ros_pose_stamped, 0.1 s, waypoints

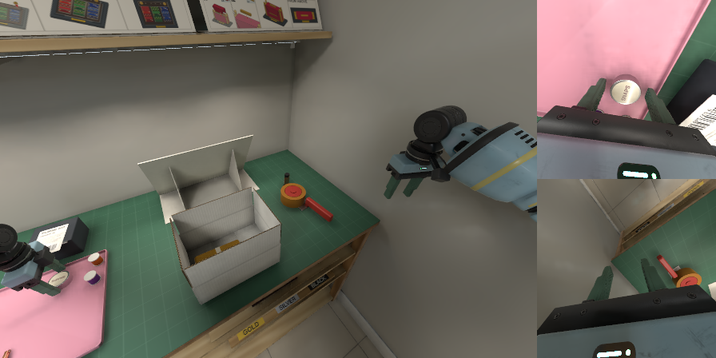R 530 -399 245, 3 0 -100, -8 100 0, 50. L 445 612 25, 5 -8 -100, 89 46 0, 69. Base. Camera 134 -5 627, 78 -4 -62, -6 -100 0
right_pose: {position: {x: 0.5296, y: -0.3993, z: 0.2448}, orientation: {x: -0.038, y: 0.999, z: -0.002, w: 0.016}}
right_gripper: {position: 0.0500}
left_pose: {position: {x: 0.4452, y: 0.6115, z: 0.0249}, orientation: {x: 0.517, y: 0.855, z: -0.023, w: 0.042}}
left_gripper: {position: 0.0693}
base: {forward: 0.0000, left: 0.0000, turn_left: 0.000}

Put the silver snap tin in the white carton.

right_pose: {position: {x: 0.5293, y: -0.3993, z: 0.2444}, orientation: {x: -0.036, y: 0.999, z: -0.002, w: 0.017}}
right_gripper: {position: 0.0502}
left_pose: {position: {x: 0.4451, y: 0.6115, z: 0.0199}, orientation: {x: 0.520, y: 0.853, z: -0.023, w: 0.040}}
base: {forward: 0.0000, left: 0.0001, turn_left: 0.000}
